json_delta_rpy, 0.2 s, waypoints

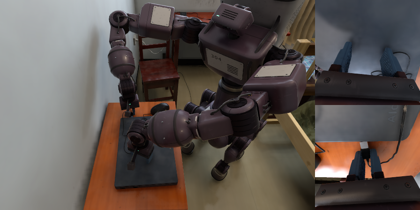R 614 -267 23, -2 -1 -100, 86 -51 -1, 15. L 756 -7 48, -1 0 -100, 34 -94 0, 60. Camera 1006 363 787, -49 -52 -70, -72 69 -1

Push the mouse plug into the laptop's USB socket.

{"right": {"position": {"x": 3.6, "y": 4.7, "z": -2.0}, "rotation": {"roll": -0.5, "pitch": 0.0, "yaw": 0.0}, "grip": 0.00}, "left": {"position": {"x": -4.6, "y": 3.7, "z": -13.0}}}
